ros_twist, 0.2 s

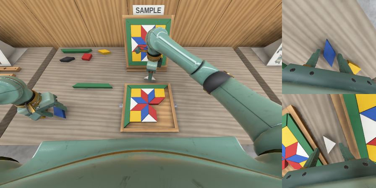R 511 -68 51, 0 2 -100, 97 -22 -1, 64. L 301 418 26, 0 0 -100, -48 87 0, 56. Base. Camera 139 -1 485, 48 -1 -88, -2 -100 0

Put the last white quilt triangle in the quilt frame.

right_twist: {linear: {x: 0.000, y: 0.000, z: 0.000}, angular: {x: 0.00, y: 0.00, z: 0.00}}
right_gripper: {position: 0.064}
left_twist: {linear: {x: 0.002, y: 0.000, z: 0.003}, angular: {x: 0.00, y: 0.00, z: 0.00}}
left_gripper: {position: 0.012}
cmd_vel: {linear: {x: 0.000, y: 0.000}, angular: {z: 0.00}}
